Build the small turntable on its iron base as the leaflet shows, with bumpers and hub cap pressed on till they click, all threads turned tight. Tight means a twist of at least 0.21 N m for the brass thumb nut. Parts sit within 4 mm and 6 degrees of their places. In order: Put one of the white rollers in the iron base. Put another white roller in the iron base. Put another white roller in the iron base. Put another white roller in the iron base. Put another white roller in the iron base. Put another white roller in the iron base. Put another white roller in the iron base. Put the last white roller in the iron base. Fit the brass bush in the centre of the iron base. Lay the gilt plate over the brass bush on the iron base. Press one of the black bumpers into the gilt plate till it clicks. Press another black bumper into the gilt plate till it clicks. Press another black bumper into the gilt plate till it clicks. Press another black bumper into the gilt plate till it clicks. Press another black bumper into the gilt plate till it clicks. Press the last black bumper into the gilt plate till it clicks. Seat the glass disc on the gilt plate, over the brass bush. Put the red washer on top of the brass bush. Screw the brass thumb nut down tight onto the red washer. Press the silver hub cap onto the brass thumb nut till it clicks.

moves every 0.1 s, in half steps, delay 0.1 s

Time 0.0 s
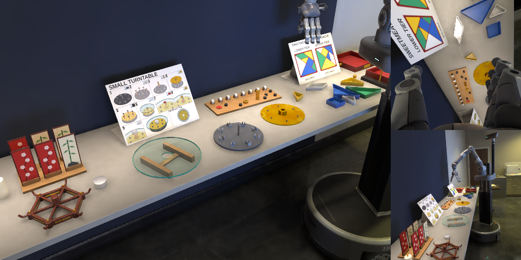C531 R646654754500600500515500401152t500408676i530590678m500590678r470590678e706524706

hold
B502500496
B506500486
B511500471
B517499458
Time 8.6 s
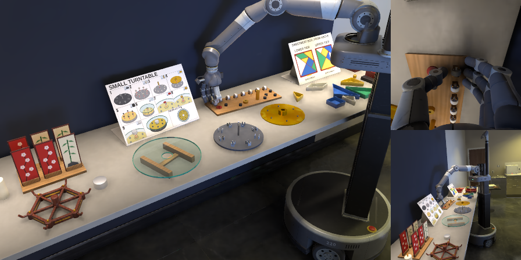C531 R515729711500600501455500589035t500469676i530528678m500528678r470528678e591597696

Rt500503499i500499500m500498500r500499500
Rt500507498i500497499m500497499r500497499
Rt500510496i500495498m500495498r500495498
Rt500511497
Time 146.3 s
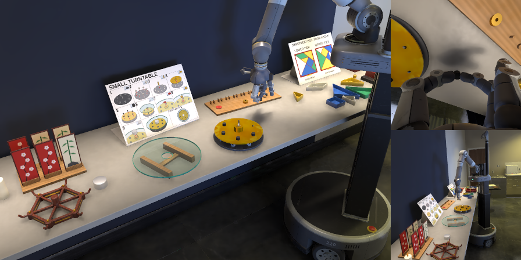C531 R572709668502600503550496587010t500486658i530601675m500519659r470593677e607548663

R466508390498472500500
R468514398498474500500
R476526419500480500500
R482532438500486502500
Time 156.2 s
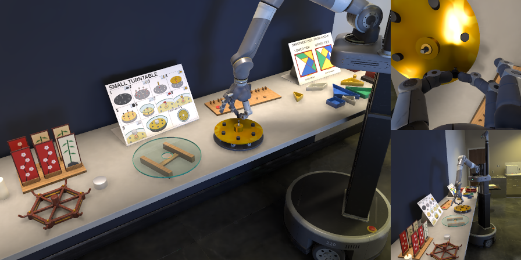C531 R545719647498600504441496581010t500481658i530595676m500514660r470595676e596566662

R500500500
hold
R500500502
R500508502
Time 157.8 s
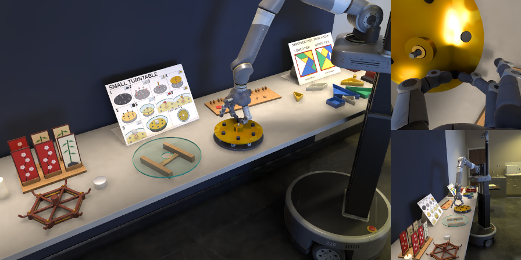C531 R545725647497600503442496581011t500480657i530595676m500515659r470595676e594571662

R500510500500498500500t500517491m500474484
R500500500t500508496m500487494
R500500500t500499500m500499500
R500496500t500498500m500502500
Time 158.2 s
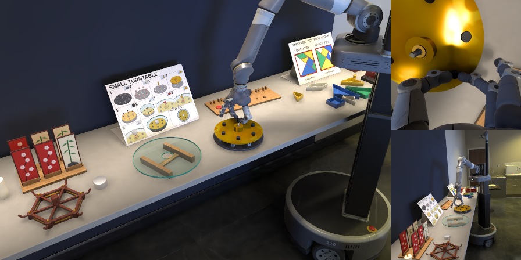C531 R545725648497600503441496581010t500480657i530595676m500514659r470595676e594570662

R500472500500502500500t500497500m500503500
R500444500t500496500m500504500e517458513
R502410500t500490500i500512494m500512500r500512494e530436519
R503388504t500484503i500519489m500519503r500517491
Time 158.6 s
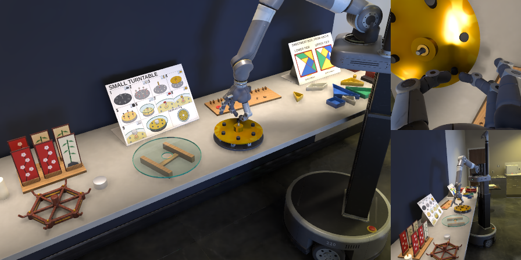C531 R545719647497600503442496581016t500477657i530595676m500517659r470595676e596565663

R505376505t500482511i500519488m500525516r500517490
R506372509500502498500t500475517i500516489m500525517r500516489
R509372515499504496500t500474514i500512491m500526512r500513491
R512374518501504496500t500472508i500509493m500526504r500510493
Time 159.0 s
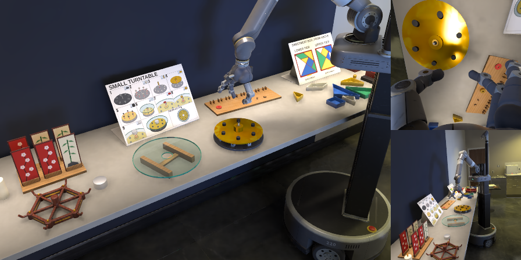C531 R546692649496600503442495582062t500458667i530615664m500544673r470614665e608547667

R515376526502506498500t500470503m500527501r500505495
R520378531500508498500t500479500r500502498
R527384544500510498500m500510500r500503497
R534394559499514496500
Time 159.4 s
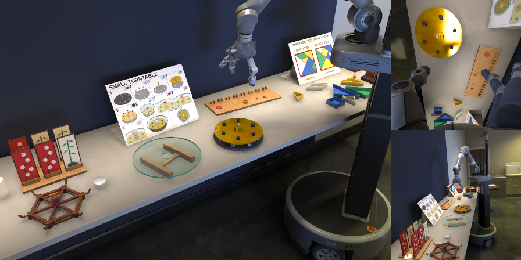C531 R549665654496600503446495584128t500423676i530624658m500575678r470621660e624531671

R546418579499520496500
R555442593499524496500
R563470604500526498500
R564492610498526498500
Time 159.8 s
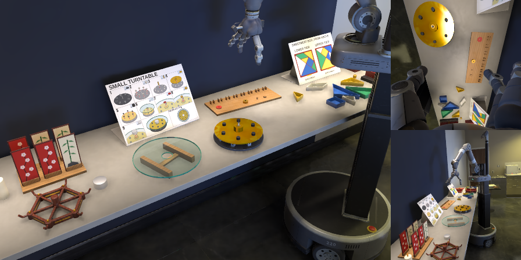C531 R559646670498600503458496591134t500420676i530624658m500578678r470622659e642521674

R565500612498526498500
R567500611500528498500
R567500611500528498500
R567500611500526498500
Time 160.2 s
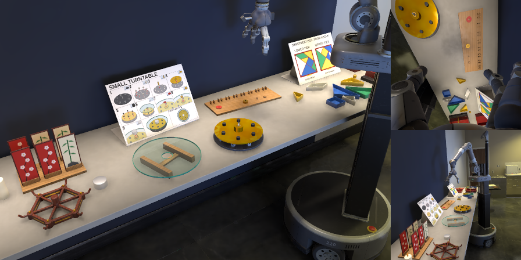C531 R574645694498600502478498597135t500420676i530624657m500578678r470622659e653517678

R567500611500526498500
R566500609500528498500
R566500609500528498500
R564500610500526498500
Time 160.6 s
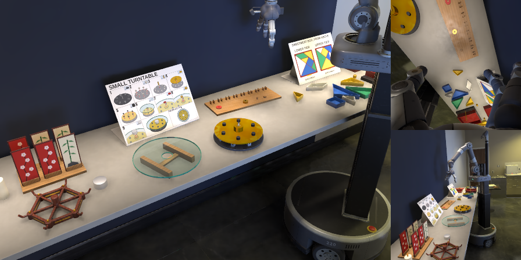C531 R589645718499600501498499600135t500420676i530624657m500578678r470622659e659515682

R564500610502526500500
R566502609502528500500e509504533
R566504609500528500500
R564508608500526500500
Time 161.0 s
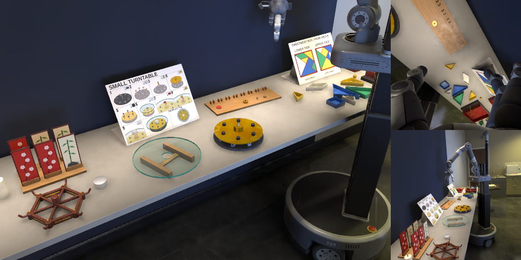C531 R604645742499600501519500598135t500420676i530624657m500578678r470622659e661516688

R558516599500524498500
R552526586500520498500
R536540560502514500500
R519546533502508502500
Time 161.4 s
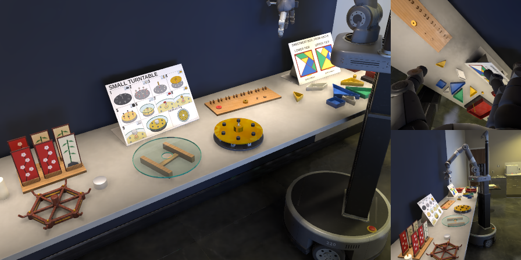C531 R617649764500600499537501593135t500420676i530624657m500578678r470622659e659519699

R506530511
hold
R500500498502500500500
hold
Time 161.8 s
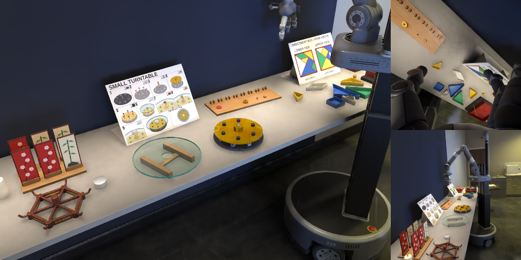C531 R619656768499600499540501592135t500420676i530624657m500578678r470622659e657521703

hold
B494500506
B484500516
B473499528
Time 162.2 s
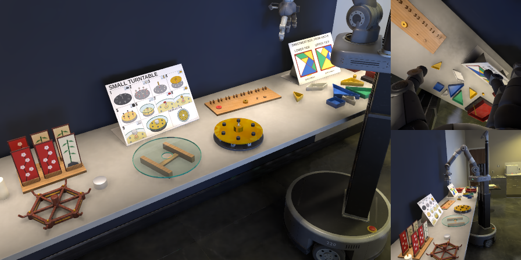C531 R619656768500600500540500592135t500420676i530624657m500578678r470622659e657521703

R505496495 B463499539
B454498547
R500500498 B446497555
B441496560
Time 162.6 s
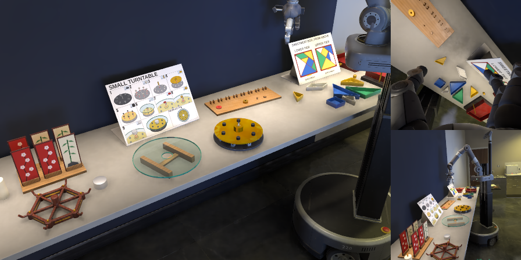C531 R624656753500600500530500595135t500420676i530624657m500578678r470622659e668521693

R502498500 B437496563
B434496564
B434496564
B437496562
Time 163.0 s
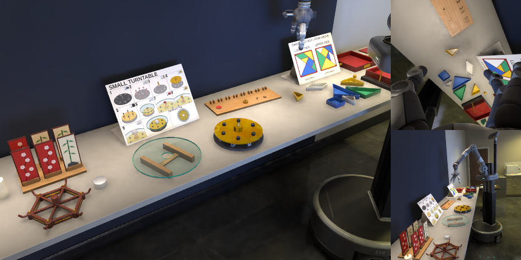C531 R634655729500600500511500599135t500420676i530624657m500578678r470622659e689521678

B441496557
B447497550
B455498542
B464498534
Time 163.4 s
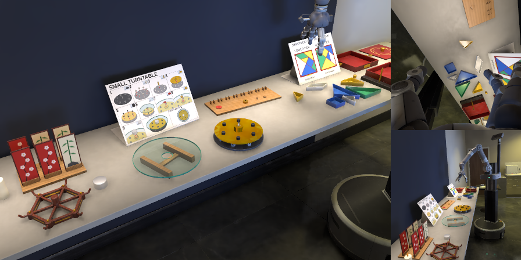C531 R648655709499600500493500600135t500420676i530624657m500578678r470622659e711521669

B474499525
R498502500 B485499513
R499502504 B496499506
B503499509
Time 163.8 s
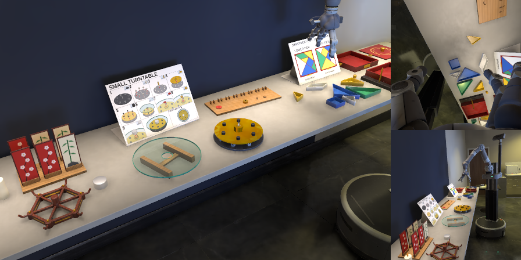C531 R657655701499600500485500599135t500420676i530624657m500578678r470622659e722521666

B508499521
R497500496 B512499535
B516500547
R497500496 B519500557
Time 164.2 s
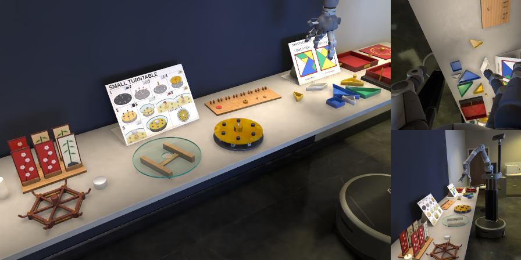C531 R651655694499600499480500598135t500420676i530624657m500578678r470622659e719521662

B521500564
R500500498 B524501571
R502500498 B526501577
B527501580
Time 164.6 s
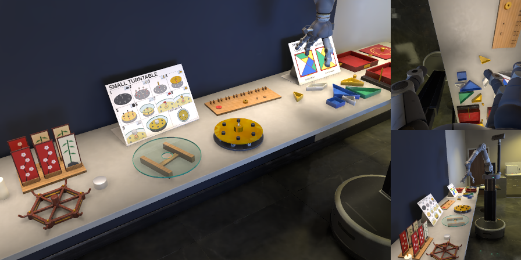C531 R637655668500600499463500593135t500420676i530624657m500578678r470622659e709521649

B526502582
B526502581
B525502574
B523501568
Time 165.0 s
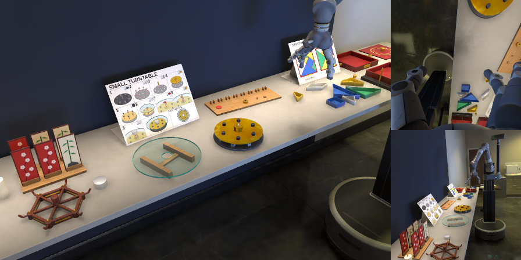C531 R626655632500600500442500582135t500420676i530624657m500578678r470622659e701521630

B520501560
B517501551
B513501540
B509501527
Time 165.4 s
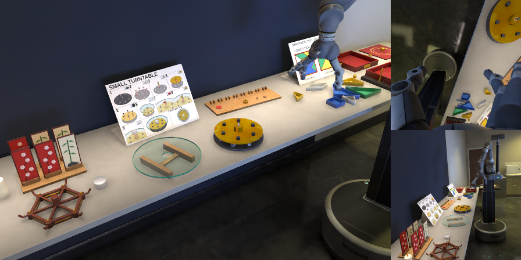C531 R624655603500600500429500570135t500420676i530624657m500578678r470622659e698521615

R499500504 B505500513
R499498506 B504500501
B509500494
B517500490
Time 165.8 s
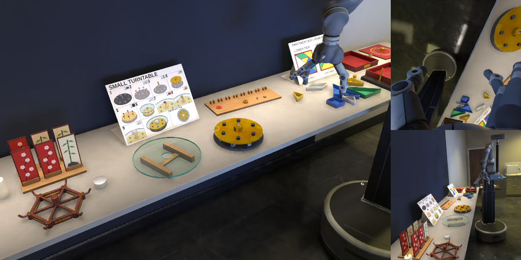C531 R624655595500600500425500566135t500420676i530624657m500578678r470622659e697521610

B526500488
B534500485
B542500482
B548499478
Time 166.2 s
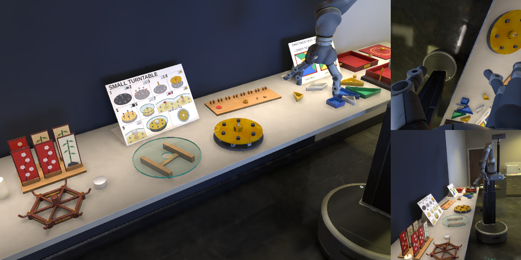C531 R616655592500600499428500569135t500420676i530624657m500578678r470622659e689521604

R498502498 B554499474
B559499473
B564499470
B567498468
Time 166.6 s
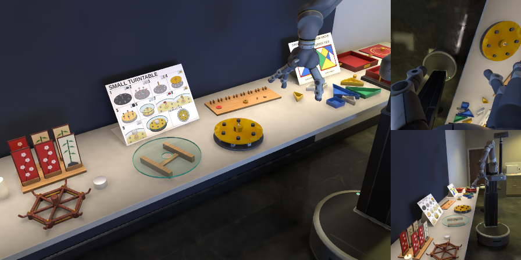C531 R597655585500600499433500574135t500420676i530624657m500578678r470622659e671521592

B568498467
B569498468
R500500502 B569498468
B567498469
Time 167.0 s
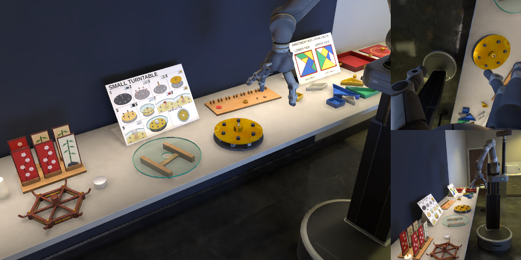C531 R571655578500600500441500581135t500420676i530624657m500578678r470622659e646521578

B564498470
B560498472
B556499474
B550499477
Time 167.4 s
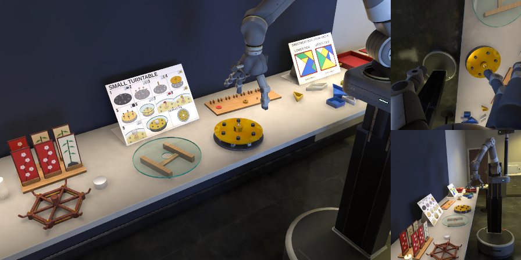C531 R547656574500600500449500586135t500420676i530624657m500578678r470622659e621521567

B544499479
R502498502 B537499483
B528499487
B520500491
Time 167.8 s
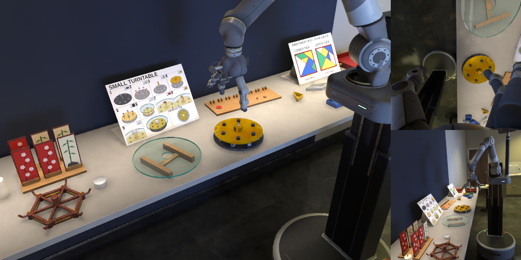C531 R530656572500600500454500589135t500420676i530624657m500578678r470622659e604521560

B511500496
hold
hold
R481516498500504500500 B500500500
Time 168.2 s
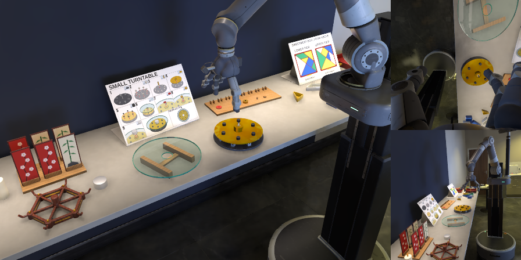C531 R525656572500600500456500590135t500420676i530624657m500578678r470622659e599521558

R453538491500508500500
R426562484502512500500
R411574483502516502500
R405580482500518502500
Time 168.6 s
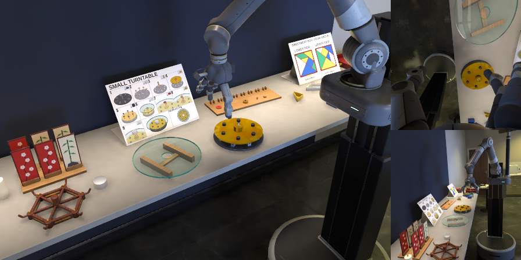C531 R516663570500600500461500592135t500420676i530624657m500578678r470622659e588528557

R400582481500518502500
R398584481503518504500
R400582481503518504500
R402584481501518504500
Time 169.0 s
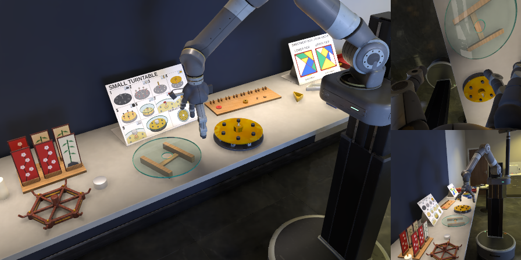C531 R494681566501600501474499597135t500420676i530624657m500578678r470622659e567547553

R403586483501518504500
R409588483503516504500
R419588483503514504500
R438582488501510504500
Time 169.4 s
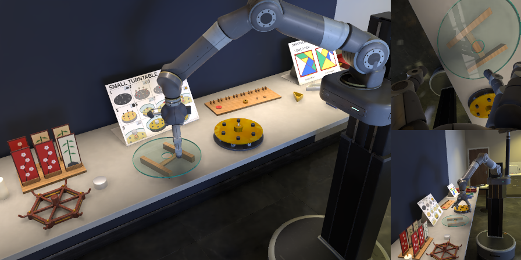C531 R473700562501600502487498599135t500420676i530624657m500578678r470622659e552573550

R458574494501506504500
R478558500
R492542500499502504500
R496520501
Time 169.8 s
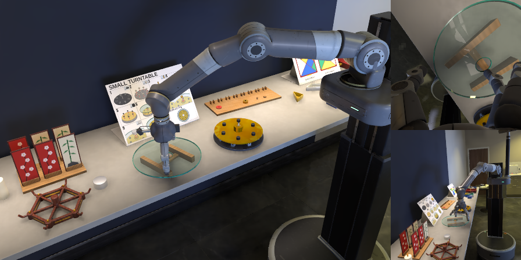C531 R464717560501600503492497600135t500420676i530624657m500578678r470622659e546595550

R500506500500500502500
hold
R500498500
hold
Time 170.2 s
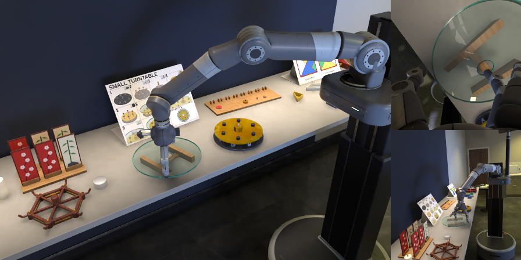C531 R463720560500600503493497600135t500420676i530624657m500578678r470622659e546596550

hold
R500518500
R502534500
R502542500
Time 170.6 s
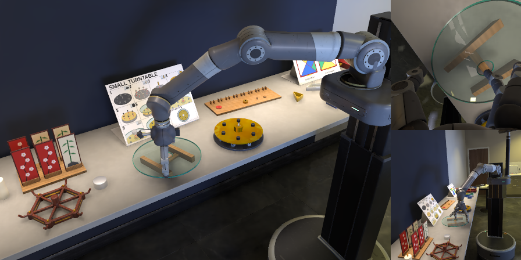C531 R463721560500600503493497600135t500420676i530624657m500578678r470622659e546597550

R500536500
R502526500
R500516500
hold
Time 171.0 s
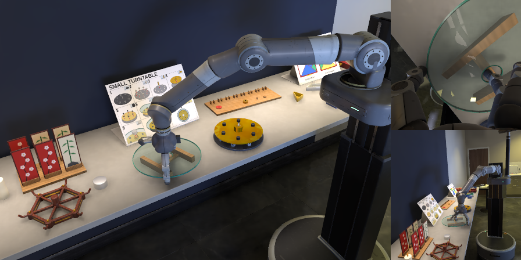C531 R464729560500600503493497600135t500420676i530624657m500578678r470622659e545604550

hold
hold
R502500500t500507500m500495500r500502498
Rt500508500
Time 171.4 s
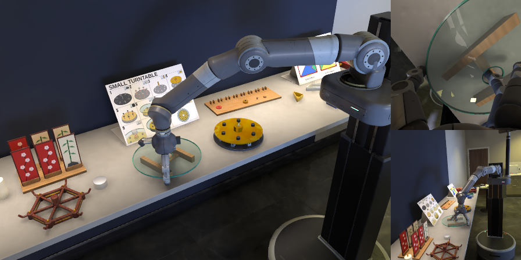C531 R463729560500600503493497600135t500420676i530624657m500578678r470622659e545605550

Rt500506500m500495500
Rt500497500m500495500
Rm500494500
Rt500497500m500494500r500503497
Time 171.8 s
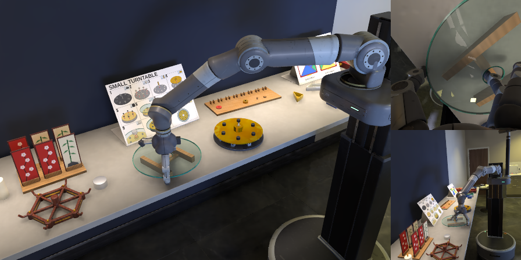C531 R464729560500600503493497600124t500424676i530624657m500571678r470622660e545604550

Rt500506501m500491501r500503497
Rt500520502i500495504m500472501r500499500
Rt500533502i500493506m500453497r500496503
Rt500536500i500492506m500446493r500493506
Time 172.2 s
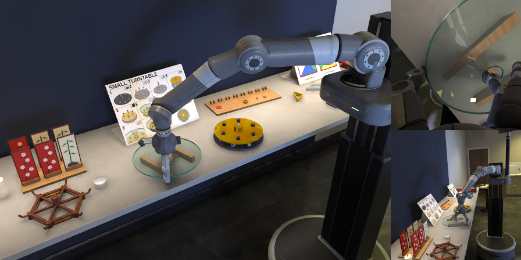C531 R464729561500600503493497600118t500426676i530622659m500567678r470620661e545604550

Rt500537500i500492506m500445492r500492507
Rt500538499i500492506m500446492r500490507
Rr500489508
Ri500492506
hold
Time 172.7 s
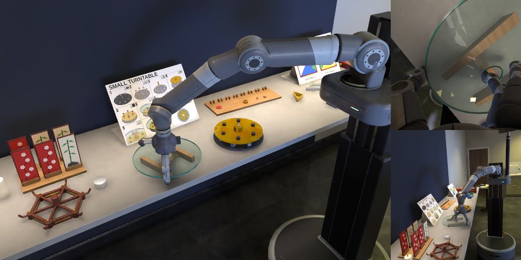C531 R464729561500600504493496600116t500426676i530619662m500566678r470618663e545605550

Rt500538500i500503498r500501499
Ri500505496r500502498
Ri500506494r500503498
Ri500506494
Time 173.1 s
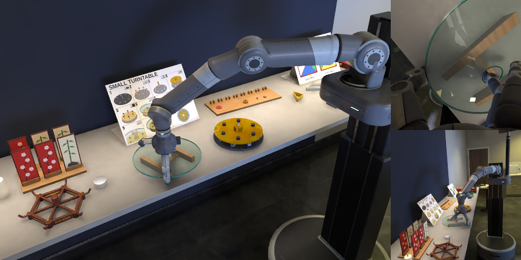C531 R464729560500600504493496600116t500426675i530622660m500566678r470619662e545605550

Ri500504496r500501500
Ri500506494r500496503
hold
hold
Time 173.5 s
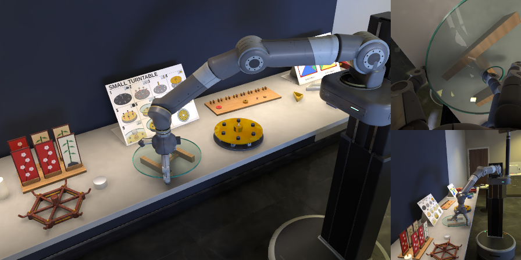C531 R464730560500600503493497600116t500427675i530623659m500566678r470621660e545605550

hold
hold
R500476500
R500448502
R504418507500502502500i500501499r500494505
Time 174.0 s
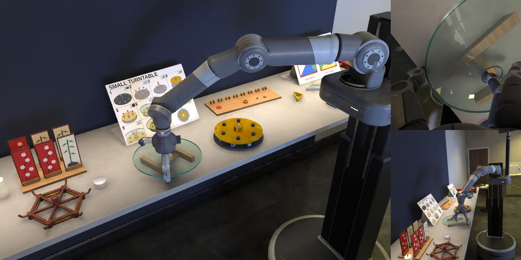C531 R464727560500600502493498600116t500426675i530624658m500566678r470619662e545603550

R515396513502504502500r500494505e513402502
R531398524504510499500r500494505
R546412536504514499500r500493505
R562434547504518499500i500506494r500491506
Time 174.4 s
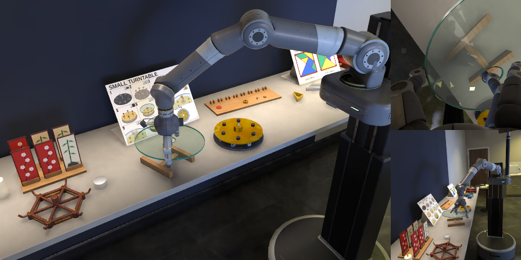C531 R469708564500600501498499600116t500426675i530622659m500566678r470617664e548584552

R572452553506520499500r500492506
R579470558506524499500
R581480557506524499500
R583490561505524497500
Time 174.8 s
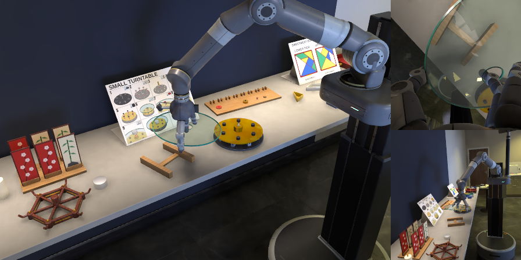C531 R485700575499600501514499599116t500426675i530624657m500566678r470614666e555565555

R581494559505524497500
R581494559505524497500
R581494559505524497500
R583496559505524497500
